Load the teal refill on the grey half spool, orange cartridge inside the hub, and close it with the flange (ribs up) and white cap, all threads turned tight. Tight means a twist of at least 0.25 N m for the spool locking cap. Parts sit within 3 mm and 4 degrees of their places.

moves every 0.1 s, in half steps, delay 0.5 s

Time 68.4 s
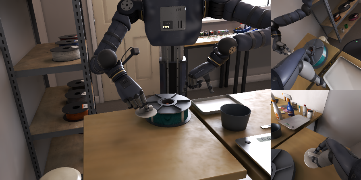C522 R503596448538591517540500408002t515535624i516559625m507545563r490543556l478542551e449577533 L559602489499600500599501489072t515512623i515395624m507457574r490460566l478461560e658544507

R544502559500444500500
R539504554500446500500
R536504548502450500500
R530506539502454500500
R525506532500458500500
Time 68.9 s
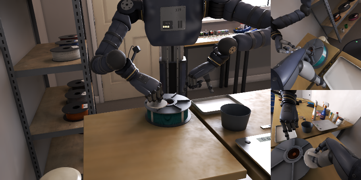C522 R515597466523591535584500445002t515535624i516559625m507545563r490543556l478542551e452576529 L559602489499600500599501489072t515512623i515395624m507457574r490460566l478461560e658544507

R519504525500470500500
R514502518500484500500
R506502511
R501500504
hold
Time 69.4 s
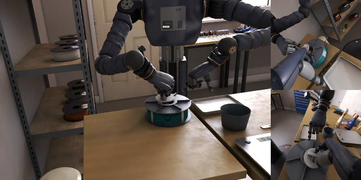C522 R524598480504591542600500490002t515535624i516559625m507545563r490543556l478542551e459575524 L559602489499600500599501489072t515512623i515395624m507457574r490460566l478461560e658544507

hold
hold
hold
hold
R500502500
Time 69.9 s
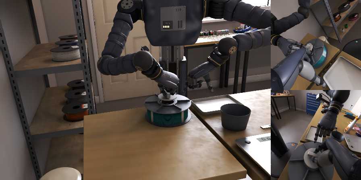C522 R527599484497591542600500506002t515535624i516559625m507545563r490543556l478542551e462575522 L559602489499600500599501489072t515512623i515395624m507457574r490460566l478461560e658544507

R500508500
R498512500
R498510500
R500510498
R500510500
R500508500
R500506500
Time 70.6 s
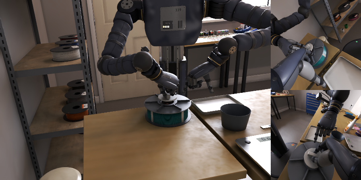C522 R527600484498591542600500505002t515535624i516559625m507545563r490543556l478542551e462576522 L560602489499600500599501489072t515512623i515395624m507457574r490460566l478461560e658544507

R500506500
R500504500
R500504500
hold
hold
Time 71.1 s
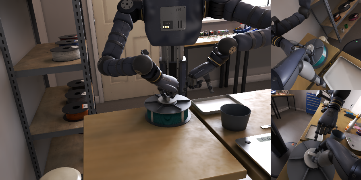C522 R527602484498591542600500505002t515535624i516559625m507545563r490543556l478542551e462576523 L560602489499600500599501489072t515512623i515395624m507457574r490460566l478461560e658544507

R500500500
hold
hold
L500500500
R500500500
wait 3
Rt502513496i502488496 L500512502
Rt501504499i501496499 L500522502500500498500
Rt500499500i500501500 L500526502
R500500500498500500500t500498500i500502500 L500522500
R499502504485500499500t500497500i499503500 L500518500
R499502506473500497500t500496500i499504500 L500514500
